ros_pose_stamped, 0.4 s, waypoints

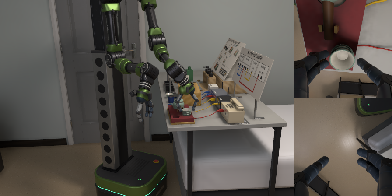R 395 -448 110, 0 0 -100, 4 100 0, 59, tips 0 -39 145, 12 37 146, -12 37 147. L 514 -155 73, 4 -9 -99, 88 47 -1, 58, tips 0 38 145, 12 -37 147, -12 -37 147. Base. Camera 1064 -1633 654, -46 83 -31, 88 47 -4
right_pose: {position: {x: 0.3950, y: -0.4485, z: 0.1103}, orientation: {x: -0.018, y: -1.000, z: -0.002, w: 0.000}}
right_gripper: {position: 0.0588}
right_thumb: {thumb_x: 0.0000, thumb_y: -0.0388, thumb_z: 0.1450}
right_index: {index_x: 0.0115, index_y: 0.0368, index_z: 0.1464}
right_middle: {middle_x: -0.0115, middle_y: 0.0373, middle_z: 0.1465}
left_pose: {position: {x: 0.5138, y: -0.1547, z: 0.0727}, orientation: {x: 0.512, y: 0.858, z: -0.031, w: 0.040}}
left_gripper: {position: 0.0581}
left_thumb: {thumb_x: 0.0000, thumb_y: 0.0381, thumb_z: 0.1452}
left_index: {index_x: 0.0115, index_y: -0.0370, index_z: 0.1465}
left_middle: {middle_x: -0.0115, middle_y: -0.0373, middle_z: 0.1469}
base: {forward: 0.0000, left: 0.0000, turn_left: 0.000}

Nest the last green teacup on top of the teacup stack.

right_pose: {position: {x: 0.3947, y: -0.4476, z: 0.1113}, orientation: {x: -0.018, y: -1.000, z: 0.002, w: -0.004}}
right_gripper: {position: 0.0592}
right_thumb: {thumb_x: 0.0000, thumb_y: -0.0382, thumb_z: 0.1451}
right_index: {index_x: 0.0115, index_y: 0.0371, index_z: 0.1464}
right_middle: {middle_x: -0.0115, middle_y: 0.0377, middle_z: 0.1465}
left_pose: {position: {x: 0.4729, y: -0.1012, z: 0.1339}, orientation: {x: 0.452, y: 0.890, z: -0.027, w: 0.043}}
left_gripper: {position: 0.0620}
left_thumb: {thumb_x: 0.0000, thumb_y: 0.0401, thumb_z: 0.1452}
left_index: {index_x: 0.0115, index_y: -0.0390, index_z: 0.1465}
left_middle: {middle_x: -0.0115, middle_y: -0.0393, middle_z: 0.1469}
base: {forward: 0.0001, left: 0.0004, turn_left: -0.001}
